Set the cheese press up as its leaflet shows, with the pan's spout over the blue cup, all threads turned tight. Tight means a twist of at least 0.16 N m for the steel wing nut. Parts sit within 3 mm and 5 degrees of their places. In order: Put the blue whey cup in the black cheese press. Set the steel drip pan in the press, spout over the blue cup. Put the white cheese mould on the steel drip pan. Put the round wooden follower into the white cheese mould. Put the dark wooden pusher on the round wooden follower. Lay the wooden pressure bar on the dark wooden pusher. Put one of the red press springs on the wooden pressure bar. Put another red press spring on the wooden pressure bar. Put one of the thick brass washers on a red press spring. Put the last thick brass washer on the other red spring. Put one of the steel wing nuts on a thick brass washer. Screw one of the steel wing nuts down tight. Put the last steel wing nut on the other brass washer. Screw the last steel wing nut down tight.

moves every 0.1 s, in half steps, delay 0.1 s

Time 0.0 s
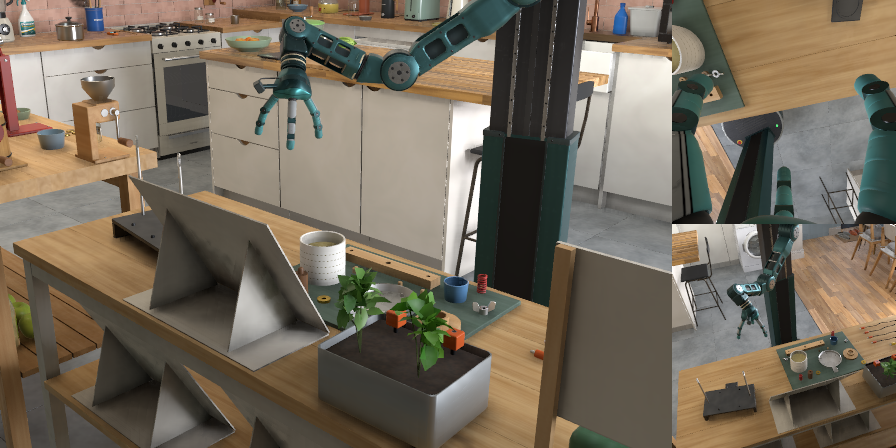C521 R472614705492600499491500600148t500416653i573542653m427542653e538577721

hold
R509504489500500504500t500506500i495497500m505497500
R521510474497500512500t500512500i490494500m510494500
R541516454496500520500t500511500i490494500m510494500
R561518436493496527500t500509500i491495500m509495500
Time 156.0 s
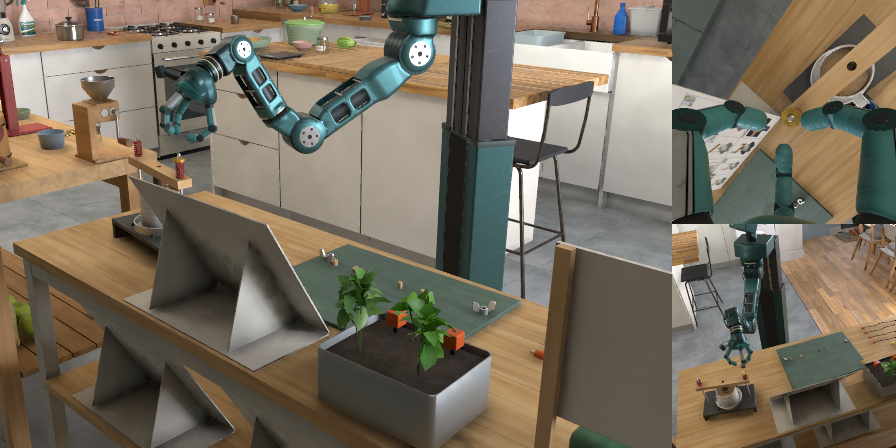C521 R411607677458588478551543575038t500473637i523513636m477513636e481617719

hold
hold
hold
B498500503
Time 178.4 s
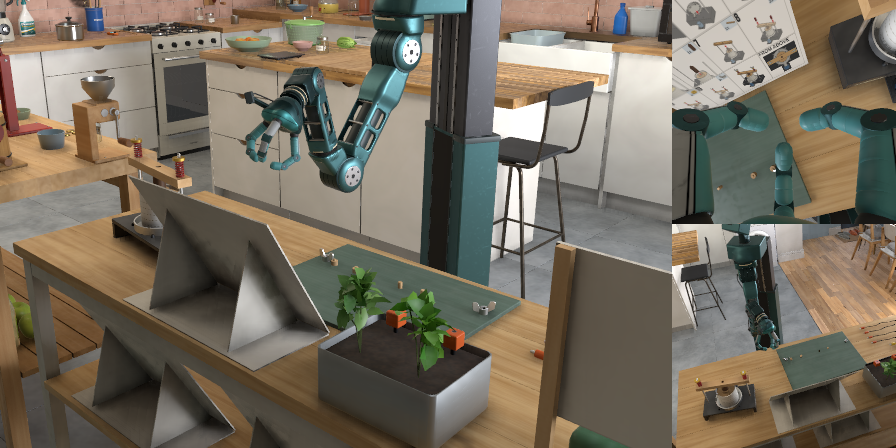C521 R464623665463584459501544590034t500475637i522513636m478512637e505642723

R592526448513464495500
R592526448515464494500
R592524448517464494500
R590524448517466494500
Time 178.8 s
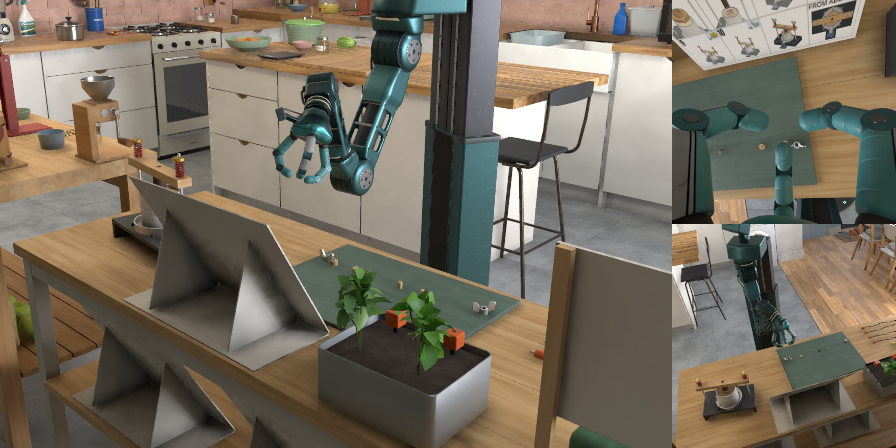C521 R484628654477589461479535591034t500475637i522513636m478512637e511642716

R590526448517466494500
R590526448519466494500
R591526446519466494500
R593526446519466496500
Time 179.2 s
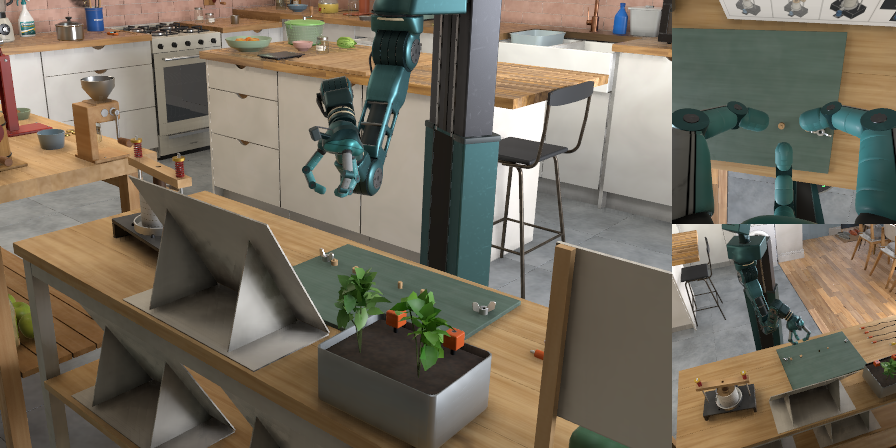C521 R504634643489595469458523588034t500475637i522513636m478512637e517639708

R593528446519468496500
R593528446519468496500
R593530446516470498500
R595530444514470500500
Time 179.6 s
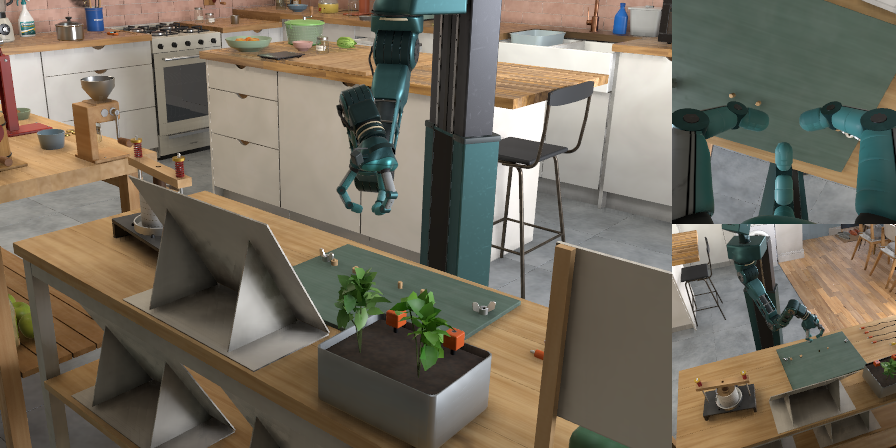C521 R523640631496598481439513578034t500475637i522513636m478512637e525635699

R595530446512472499500
R593530446510474499500
R593532444508476499500
R593534444506476499500
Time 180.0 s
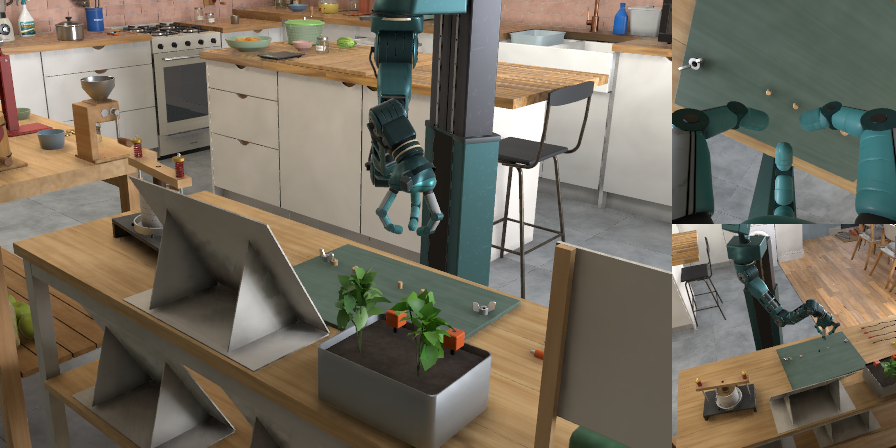C521 R543647620499600490425506565034t500475637i522513636m478512637e534629691

R591534444506476501500
R591534444504478500500
R589532445502482500500
R584532447500484498500
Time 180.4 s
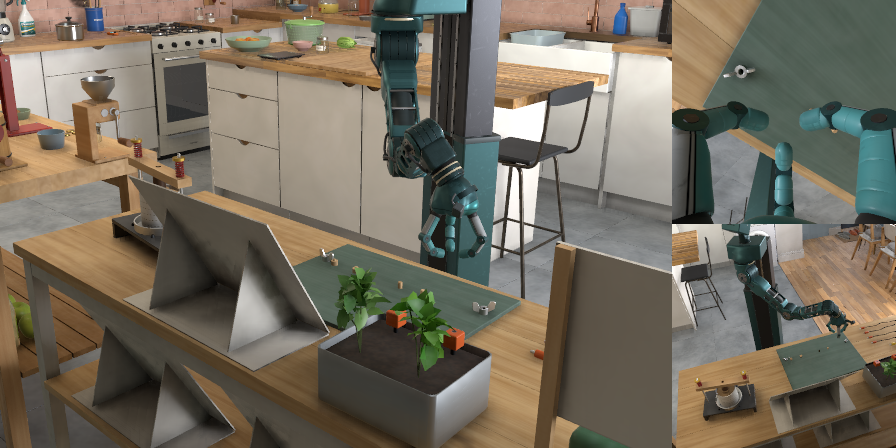C521 R563655609500600495415502553034t500475637i522513636m478512637e543619683

R568528453498486498500
R548522463498490500500
R527512479
R509504491498498498500
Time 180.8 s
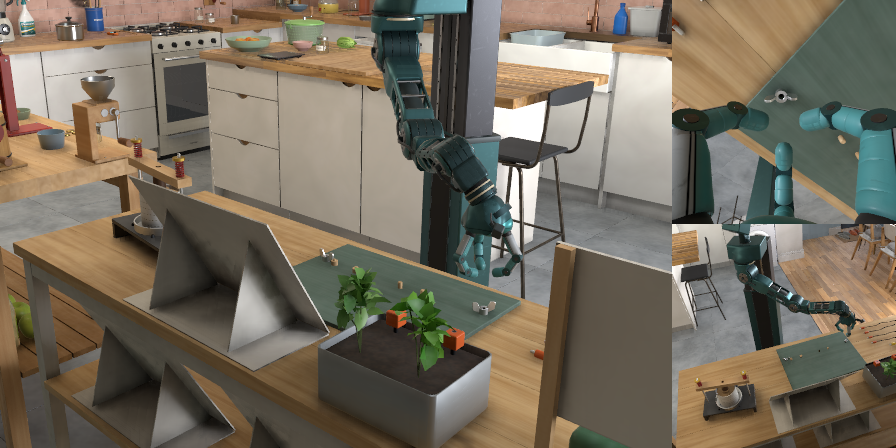C521 R574659601500600496411502546034t500475637i522513636m478512637e549607677

hold
hold
hold
hold
